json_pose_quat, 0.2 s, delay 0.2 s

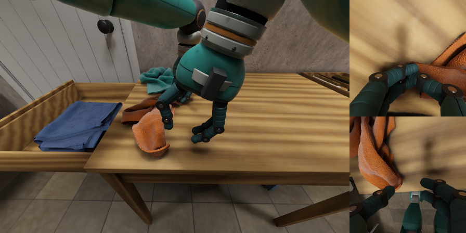R 357 20 882, 1 27 -96, -3 -96 -27, 41, tips 0 -29 145, 12 28 146, -12 28 147. L 575 40 817, -3 5 -100, -64 77 6, 0, tips 0 8 141, 12 8 142, -12 9 142. Base. Head 9 40. Camera 192 13 1050, 76 11 -64, 15 -99 0
{"right": {"position": [0.357, 0.020, 0.882], "rotation": [0.138, -0.990, 0.016, -0.003], "gripper": 0.041, "thumb": [0.000, -0.029, 0.145], "index": [0.012, 0.028, 0.146], "middle": [-0.012, 0.028, 0.147]}, "left": {"position": [0.575, 0.040, 0.817], "rotation": [0.006, 0.340, -0.940, -0.028], "gripper": 0.000, "thumb": [0.000, 0.008, 0.141], "index": [0.012, 0.008, 0.142], "middle": [-0.012, 0.009, 0.142]}, "base": [0.000, 0.000, 0.000], "head": [0.149, 0.699]}

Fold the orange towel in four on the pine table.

{"right": {"gripper": 0.040, "middle": [-0.012, 0.029, 0.147]}, "left": {"position": [0.575, 0.040, 0.814], "rotation": [0.006, 0.340, -0.940, -0.027], "thumb": [0.000, -0.007, 0.134], "index": [0.012, 0.019, 0.135], "middle": [-0.012, 0.019, 0.135]}}
